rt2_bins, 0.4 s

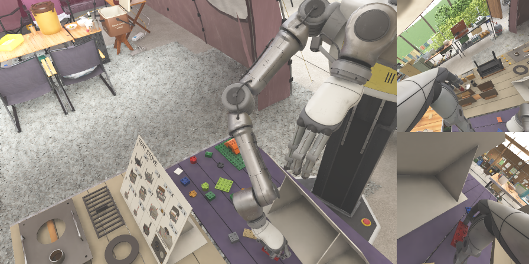R 611 -4 44, 0 0 -100, 2 100 0, 29, tips 15 19 122, 17 80 123, 7 48 70, -11 45 62. L 659 47 623, 0 0 -100, -100 0 0, 104, tips 9 10 133, 25 -112 135, 7 -113 135, -11 -113 131. Base. Camera 1090 192 1057, -51 -54 -67, -68 73 -7

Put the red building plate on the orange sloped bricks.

0 90 66 142 128 127 175 222 128 128 128 128 128 128 128 128 128 128 128 128 128 127 128 128 128 128 0 128 128 128 128 128 128 128 128 128 128 128 128 128 128 128
